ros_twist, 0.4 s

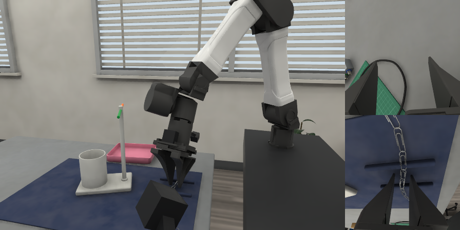R 322 -71 817, 9 45 -89, -98 19 0, 22. L 296 323 885, 74 -14 -65, -54 -69 -47, 75. Camera 188 390 1106, 29 -93 -24, -95 -30 1

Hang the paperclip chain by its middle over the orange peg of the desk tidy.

right_twist: {linear: {x: -0.001, y: 0.002, z: 0.000}, angular: {x: 0.00, y: 0.00, z: -0.01}}
right_gripper: {position: 0.000}
left_twist: {linear: {x: 0.000, y: 0.000, z: 0.000}, angular: {x: 0.00, y: 0.00, z: 0.00}}
left_gripper: {position: 0.075}
